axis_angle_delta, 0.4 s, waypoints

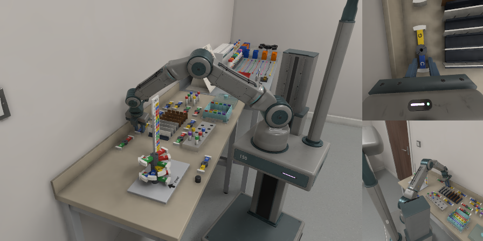R 286 -598 820, -30 -20 -93, -29 95 -11, 28. Base. Camera 1112 292 1491, -71 -54 -46, -61 79 2

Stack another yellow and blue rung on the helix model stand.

position: 0.0 0.0 -0.4; rotation: -0.91 -0.41 0.05 0.1; gripper: 0.0
base: 0.0 0.0 0.0
